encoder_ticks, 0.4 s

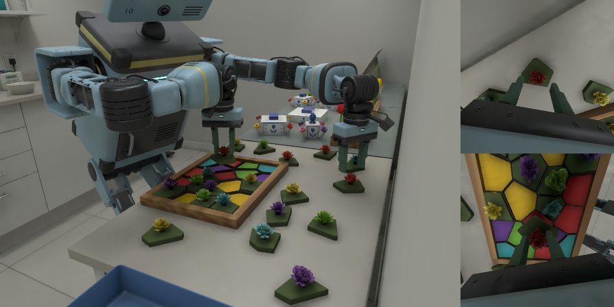R joints 117 8 -88 110 87 -93 160, 372 35 102, 0 0 -100, -85 -52 0, 35. L joints 114 19 -84 47 -97 90 4, 681 219 71, 0 0 -100, -40 -92 0, 53. Torso joints 364. Base. Camera 1029 -610 432, -66 67 -35, 72 69 -4
3375,2144,1051,3302,3043,989,3869,35,3348,2268,1098,2585,942,3067,2093,53,364,0,0,2048

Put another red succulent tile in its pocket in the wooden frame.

3371,2145,1047,3301,3037,992,3868,33,3345,2267,1097,2582,940,3062,2092,53,364,0,0,2048
